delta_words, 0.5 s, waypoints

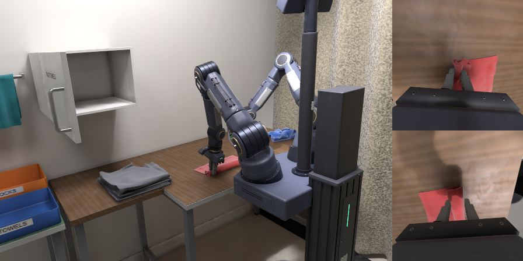R 244 600 1556, -5 100 7, 56 9 -82, 33. L 49 641 1421, -11 98 17, -55 -20 81, 16. Base. Camera 665, -2 28 96, 100 6 0

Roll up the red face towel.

R right 1 down 30 near 4 tipaway 4 tipleft 2 L down 3 near 1 tipaway 0 close 3 B500500500
